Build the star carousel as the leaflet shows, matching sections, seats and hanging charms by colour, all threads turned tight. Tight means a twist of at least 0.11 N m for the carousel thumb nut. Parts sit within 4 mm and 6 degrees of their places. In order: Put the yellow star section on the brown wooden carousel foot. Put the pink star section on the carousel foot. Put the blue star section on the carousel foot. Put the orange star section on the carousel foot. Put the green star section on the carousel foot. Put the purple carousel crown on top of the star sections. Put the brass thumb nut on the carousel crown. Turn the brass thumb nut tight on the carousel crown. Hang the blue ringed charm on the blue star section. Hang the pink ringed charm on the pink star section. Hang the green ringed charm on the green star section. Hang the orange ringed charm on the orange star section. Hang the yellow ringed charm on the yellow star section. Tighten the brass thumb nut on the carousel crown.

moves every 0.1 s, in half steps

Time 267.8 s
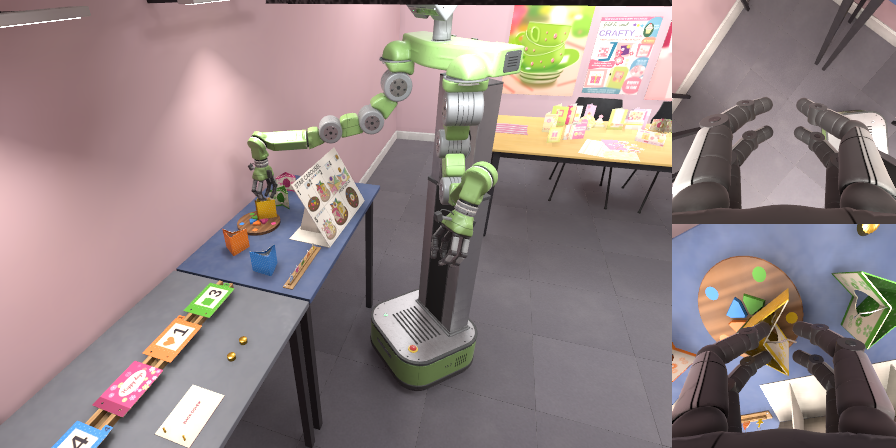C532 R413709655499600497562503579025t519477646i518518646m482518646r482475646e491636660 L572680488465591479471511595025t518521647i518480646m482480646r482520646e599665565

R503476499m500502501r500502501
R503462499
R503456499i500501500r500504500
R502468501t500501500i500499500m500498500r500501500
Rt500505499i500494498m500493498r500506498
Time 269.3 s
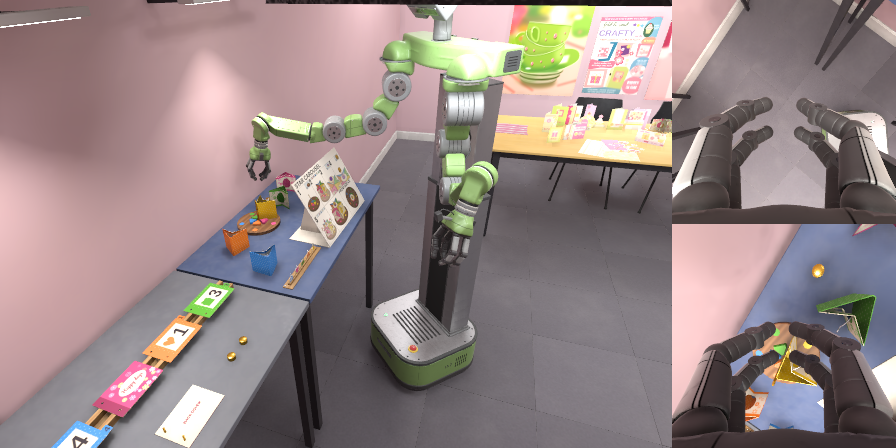C532 R403692675475597504594523524012t519484646i518512645m482513646r482486646e495639667 L572680488465591479471511595025t518521647i518480646m482480646r482520646e599665565

R487476585488568519500t500504498i500494498m500494498r500507498
R499482588485570516500t500501500i500499500m500499500r500501500
R511488591483570510500t500503500i500496499m500496499r500504499
R523500589481568503500t500505499i500493498m500493498r500507498
R533508584481568499500t500499501i500504502m500504502r500496502
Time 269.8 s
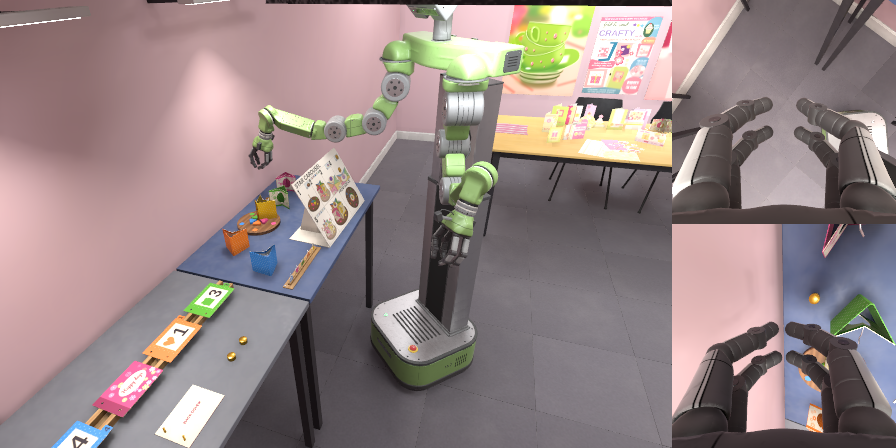C532 R403688698469595509587532462004t519488645i518508645m482508645r482491645e497641676 L572680488465591479471511595025t518521647i518480646m482480646r482520646e599665565

R545520576479568494500i500506502m500506502r500495502
R552528568479568487500
R558536560479568483500
R559540552481566482500
R557542540484560481500
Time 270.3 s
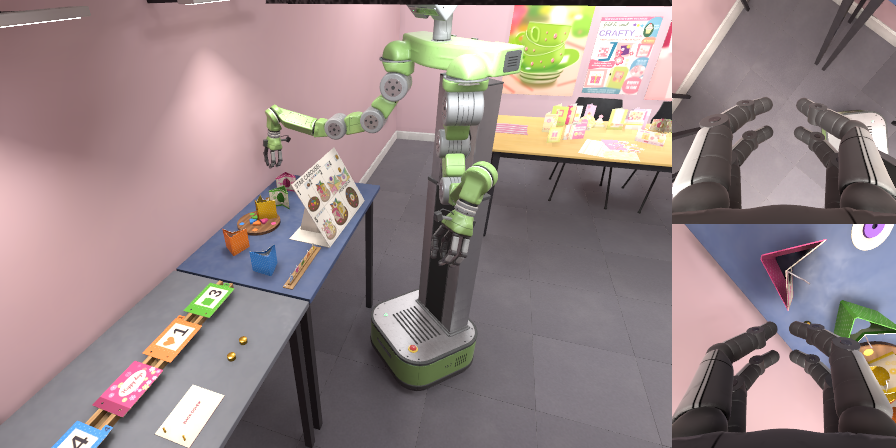C532 R416697715484599506550513414012t519486647i518514647m482514647r482486647e498641685 L572680488465591479471511595025t518521647i518480646m482480646r482520646e599665565

R550538531489554480500
R546536525490548481500
R542534519491542484500
R528520511496526490500
hold
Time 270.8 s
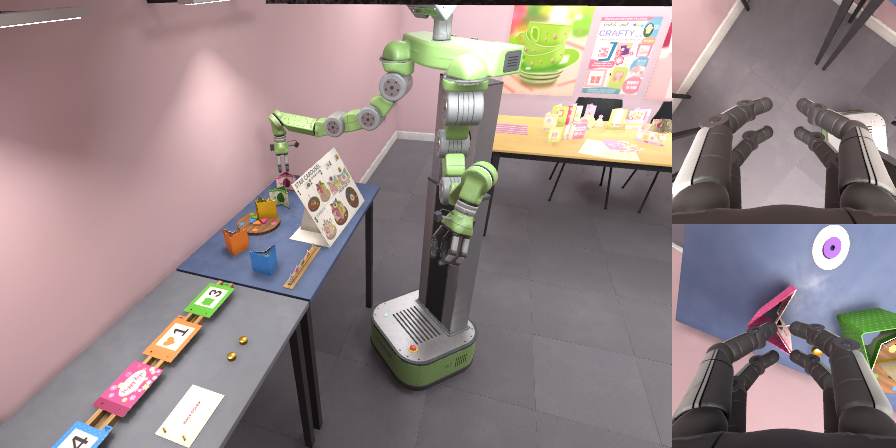C532 R427706721500600500514500401012t519486647i518514647m482514647r482486647e498641689 L572680488465591479471511595025t518521647i518480646m482480646r482520646e599665565

hold
R503496499
hold
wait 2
R501496498
hold
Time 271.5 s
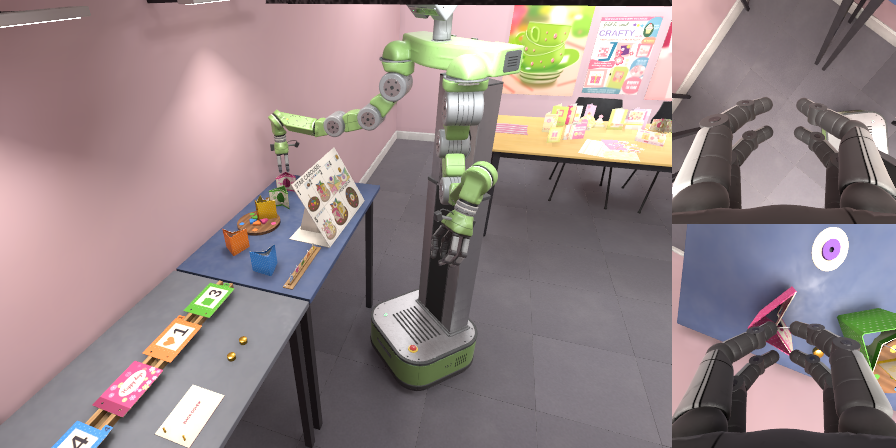C532 R427705721500600500514500401012t519486647i518514647m482514647r482486647e497640690 L572680488465591479471511595025t518521647i518480646m482480646r482520646e599665565

hold
hold
R505516498500502500500
R506532496
R506536496499502502500
R505528498499502502500
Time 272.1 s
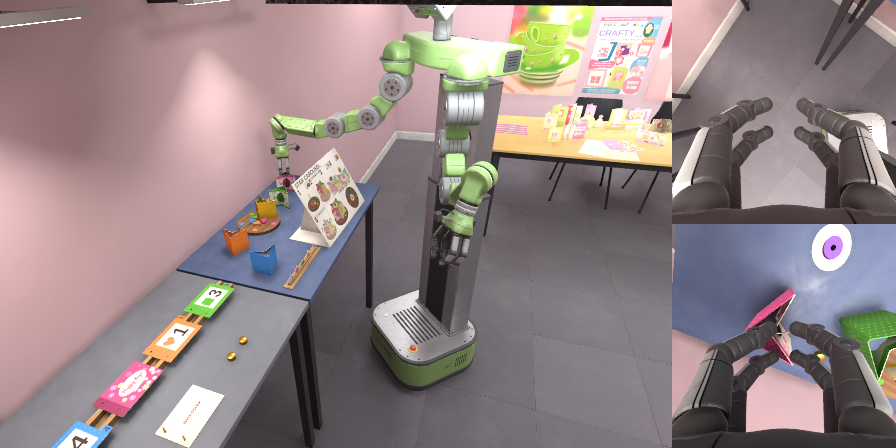C532 R427710720500600500513500401012t519486647i518514647m482514647r482486647e498642689 L572680488465591479471511595025t518521647i518480646m482480646r482520646e599665565

R504524500
R503518499
R503510499 L503500499
hold
hold
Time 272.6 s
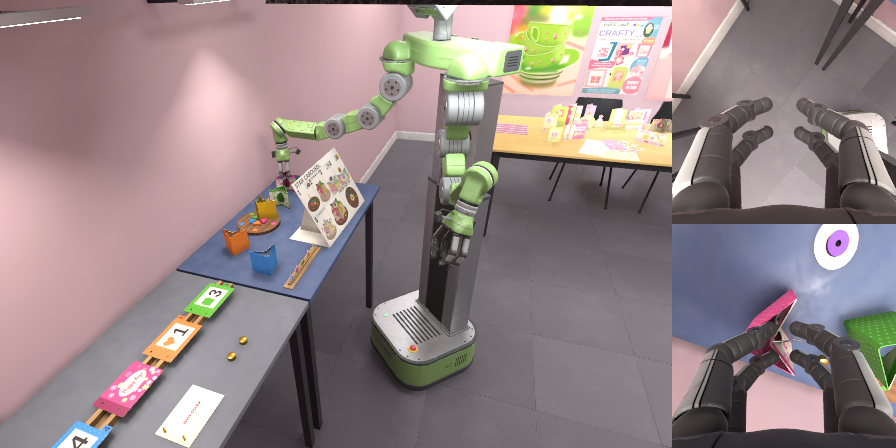C532 R428714721500600500512500401012t519486647i518514647m482514647r482487646e498643689 L572680488465591479471511595025t518521647i518480646m482480646r482520646e599665565

Rr500499500
Rt500503500i500497500m500497500
Rt500505500i500495500m500495500
R504500501
R504500501t500499500i500495500m500495500r500498501
R503500503i500495500m500495500
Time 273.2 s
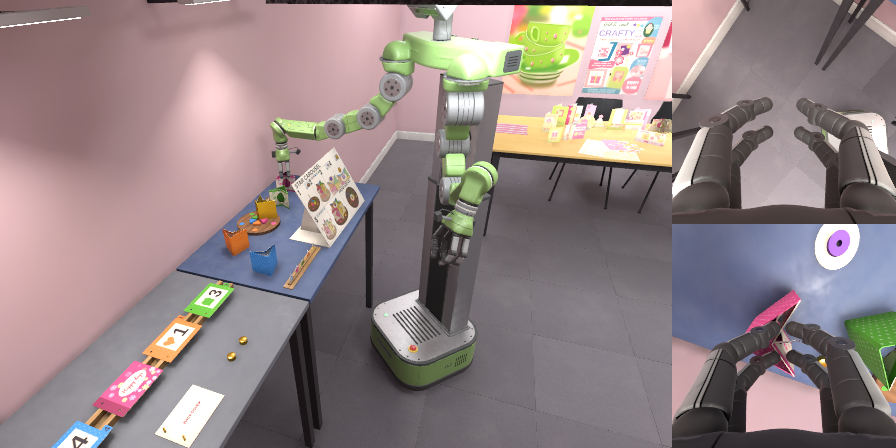C532 R428715721500600500512500401004t519489647i518509647m482509647r482488645e498643690 L572680488465591479471511595025t518521647i518480646m482480646r482520646e599665565

Ri500495500m500495500
R503500503t500504499i500497499m500497499r500501500
Rt500508497i500494496m500494496r500506498
Rt500511496i500490494m500490494r500511496
Ri500489494m500490494
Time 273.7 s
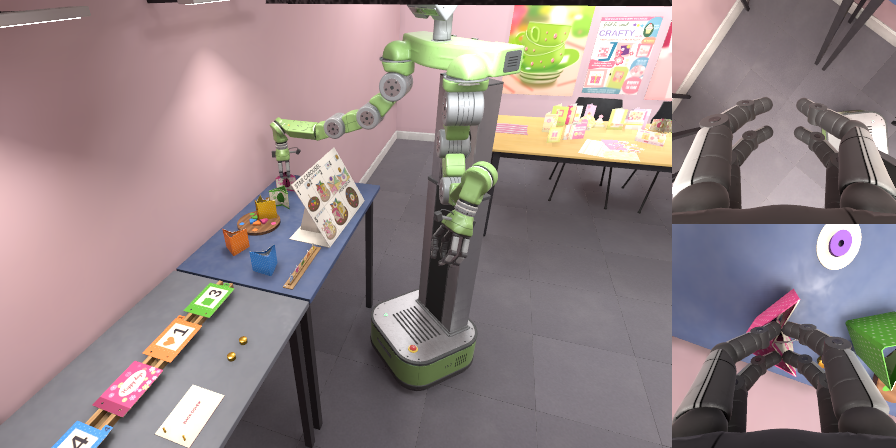C532 R428715721500600500512500401000t519490646i518506646m482505645r482490645e497643690 L572680488465591479471511595025t518521647i518480646m482480646r482520646e599665565

hold
R503494497
R501476496
R499452491500496500500
R496430473503484499500
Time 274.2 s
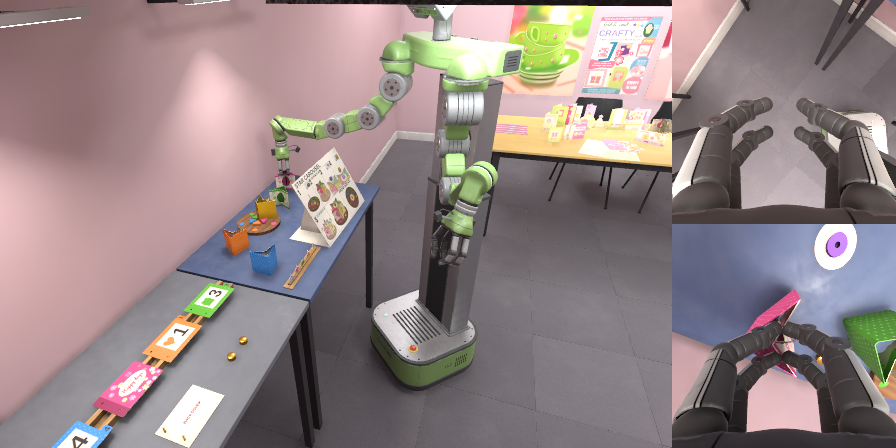C532 R427710721500600500513500401000t519491646i518505645m482505645r482490645e498642689 L572680488465591479471511595025t518521647i518480646m482480646r482520646e599665565

R495420448506474496500
R492416430508466497500
R490416416506462496500
R493422409503462497500
R496428403503462499500
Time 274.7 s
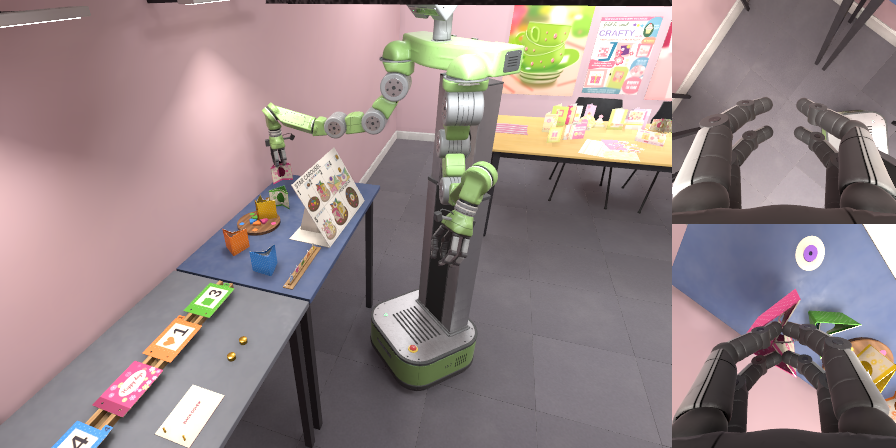C532 R425690703501600505540504409000t519491646i518505645m482505645r482490645e498638680 L572680488465591479471511595025t518521647i518480646m482480646r482520646e599665565

R498438398501462498500
R498446393501462498500
R499456390498462499500e504468452 Le500502500
R502466387497462501500
R505474386495464502500t499504498i500493497m500495498r500505498
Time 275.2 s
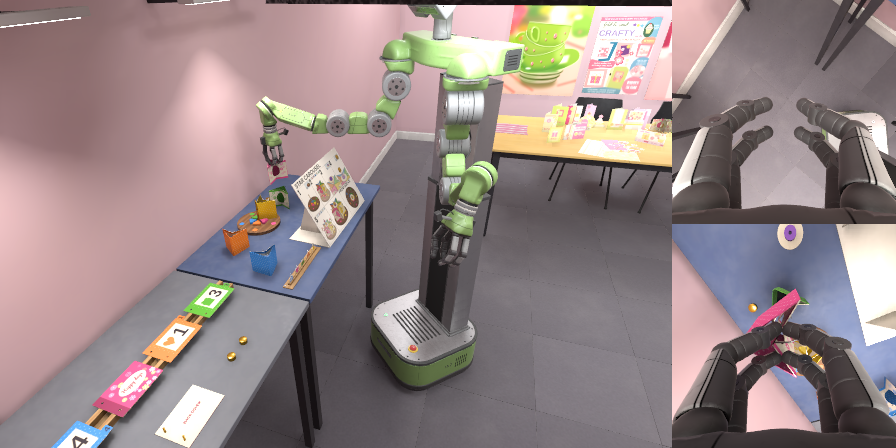C532 R424678676499600506569505427000t519491646i518505645m482505645r482490645e500632667 L572679488465591479471511595025t518521647i518480646m482480646r482520646e599665565

R508486385495466502500
R505496386495468502500t499505498r500506497
R505508386494468504500r500505498
R506524388494468504500
R508538393494470504500t500505498m500494497r500506498
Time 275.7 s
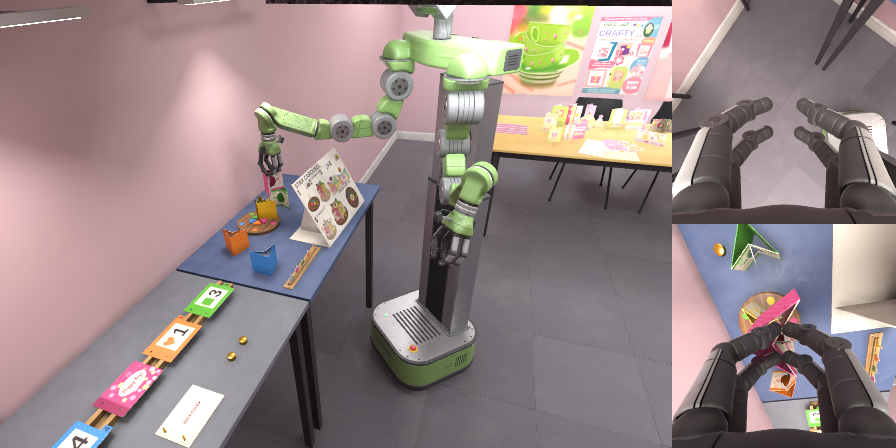C532 R425678646495600501587505450000t518491646i518506646m482505645r482490645e502635655 L572680488465591479471511595025t518521647i518480646m482480646r482520646e599665565

R504558409494474504500
R500576431495478502500t500506498i500491496m500492497r500507497
R497584464496484499500t500507497i500490495m500491496r500509496
R494578498499492497500t500508497i500489495
R492568520501498496500
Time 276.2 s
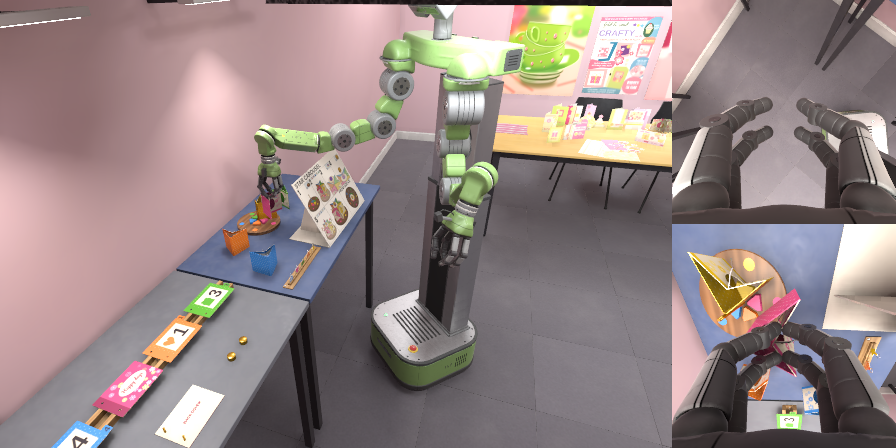C532 R424697631496600498594503466000t519491646i518505645m482505645r482490645e502642650 L572680487465591479471511595025t518521647i518480646m482480646r482520646e599665565

R493554527503500497500r500509496
R496528520
R501510507500500500500t500506498i500491496m500493497r500507497
Rt500504498i500493497m500495498r500505498
hold
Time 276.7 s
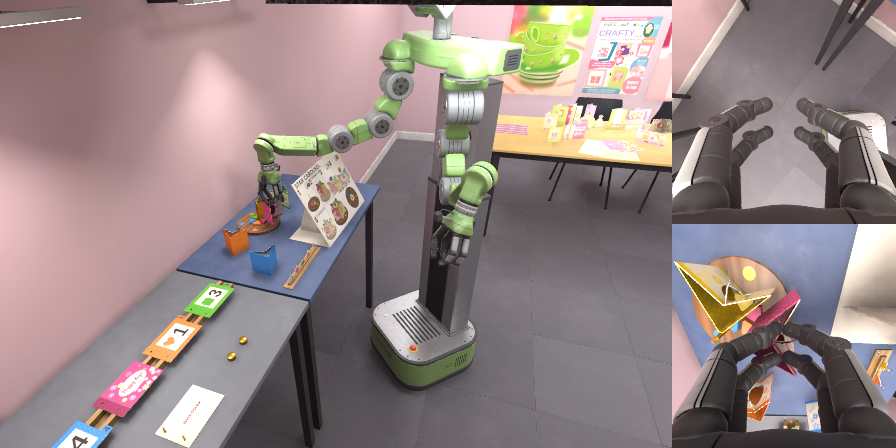C532 R423704635498600499594502466000t519491646i518506646m482505645r482490645e501644651 L572680488465591479471511595025t518521647i518480646m482480646r482520646e599665565

R499498502
R489504506
R479508509502500501500
R477510510
R479508509501500503500
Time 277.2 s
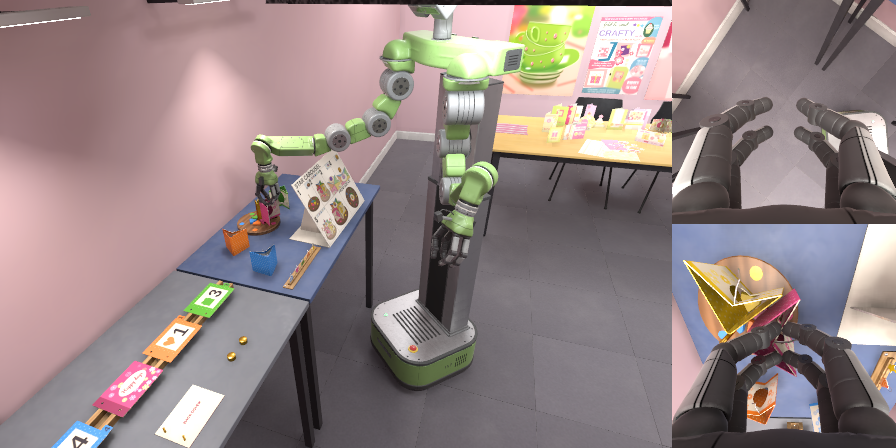C532 R420706636498600500594502466000t519491646i518506646m482505645r482490645e497642651 L572680488465591479471511595025t518521647i518480646m482480646r482520646e599665565

R484508509
R491506507
R496508505
R499510502
R502512501
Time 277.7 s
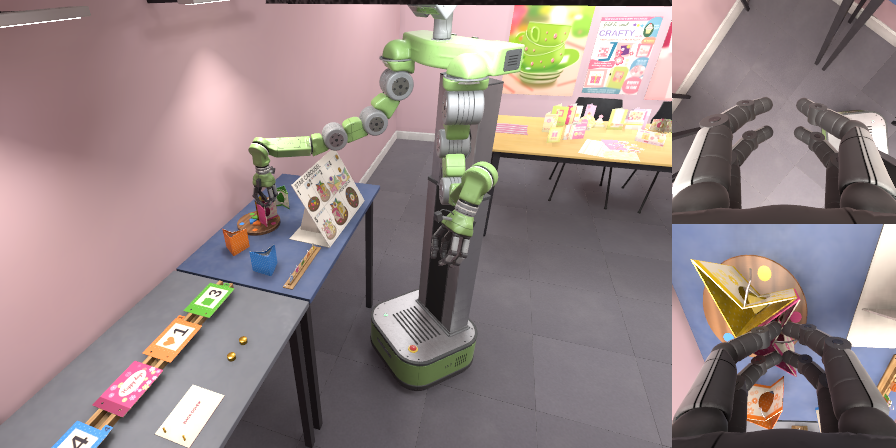C532 R417709637497600500594503466000t519491646i518506646m482505645r482490645e495641651 L572680488465591479471511595025t518521647i518480646m482480646r482520646e599665565

R502510501
hold
R502502501
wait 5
R502500501
hold
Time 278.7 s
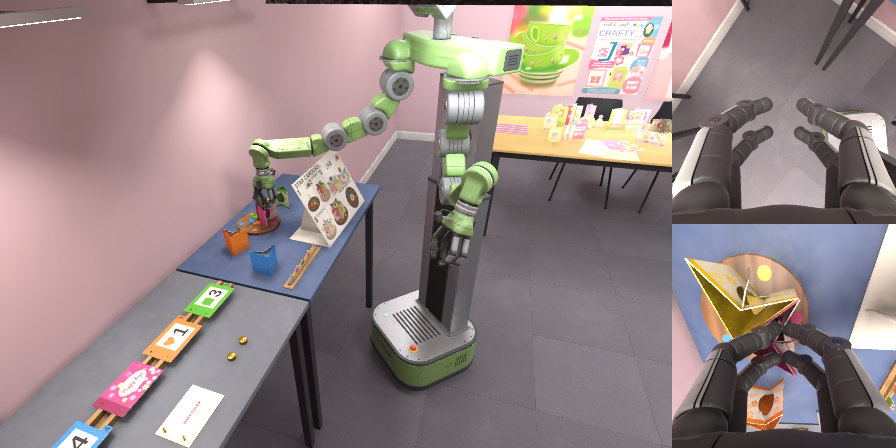C532 R417710637497600500594503466000t519491646i518506646m482505645r482490645e495641651 L572680488465591479471511595025t518521647i518480646m482480646r482520646e599665565

hold
R504500500t499504499i500495498m500496498r500505498
R507498499t500501499i500498499m500499499r500502499
R509498499t500499500i500501500m500501500r500499500
R507496499t500499500i500501500m500501500r500499500
R507496499t500498500i500502500m500502500r500498500
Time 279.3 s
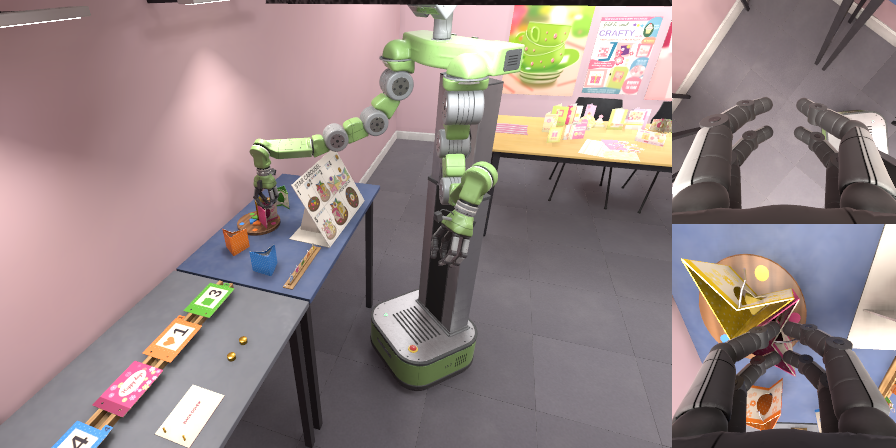C532 R418710637497600500594503466002t519489646i518507646m482506645r482488645e496642651 L572680488465591479471511595025t518521647i518480646m482480646r482520646e599665565

R507496499t500498500i500503500m500503500r500497500
R509496499t500494500i500508500m500508500r500493500
Rt500491500i500511501m500512501r500489501
R504494500t500490500i500510501m500511501r500488501
R502490501t499492500r500489502
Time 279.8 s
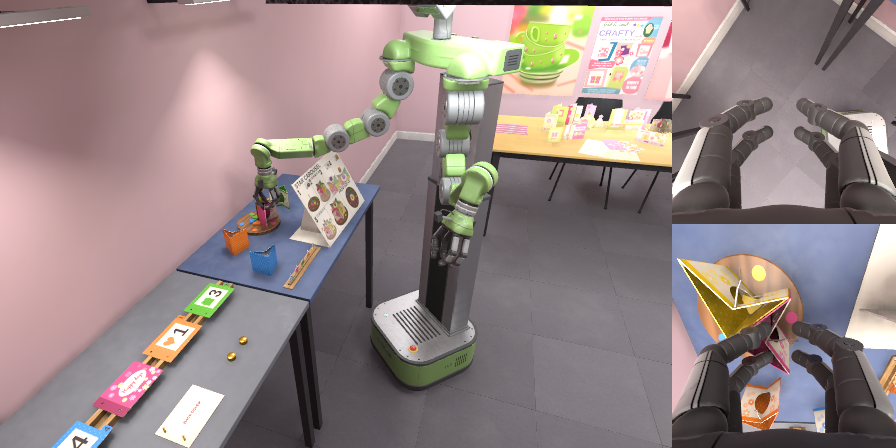C532 R419709636497600500594503466023t519478646i518517647m482517646r482477646e497643651 L572680488465591479471511595025t518521647i518480646m482480646r482520646e599665565

R502484501t499498500r500496501
R502478501t500502500i500502500r500501501
R504466501m500501500r500505500
R504456501t500503500r500505500
R502466501i500497499m500497499r500504499
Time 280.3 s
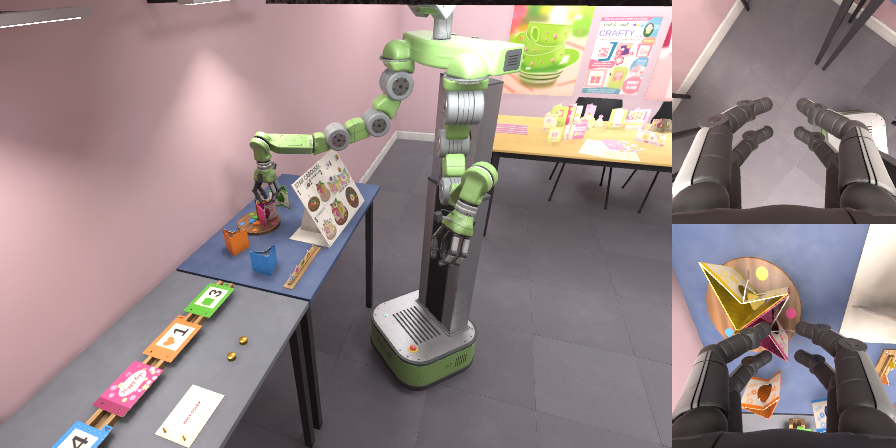C532 R419702636496600500594504466024t518480646i518520647m482520646r482478647e497641651 L572680488465591479471511595025t518521647i518480646m482480646r482520646e599665565

Rt500505498i500491497m500492497r500508497
R502498501t500500501i500501500m500501500r500502500
Rt500499501i500503501m500503501
Rt500498501
hold
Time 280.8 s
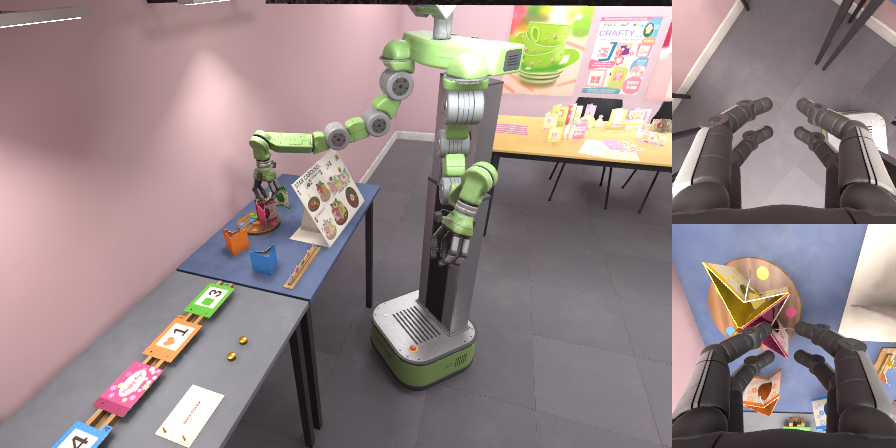C532 R419701636497600500594503466023t518480647i518520647m482520646r482480647e497640651 L572680487465591479471511595025t518521647i518480646m482480646r482520646e599665565

R504496500500486504500t500506500i500495500m500496500r500505500
R513490494500460511500t500505500
R519488490500438515500
R520488487501432518500t500502499i500496499m500497499r500503499
R521488485505432519500t500506498i500492497m500492498r500508497
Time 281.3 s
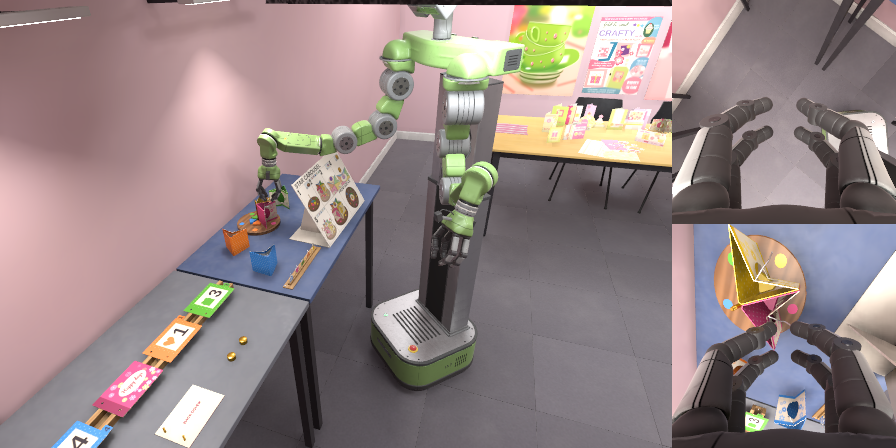C532 R422699634486599497599514508012t518486646i518514646m482515646r482486646e504645651 L572680488465591479471511595025t518521647i518480646m482480646r482520646e599665565

R520490482507432520500t500501500i500499500m500499500r500501500
R519494475509432516500t500499501i500501501m500500501r500499501
R516500465510434513500t500497501
R513502468508450507500
R507502483505476504500i500501500
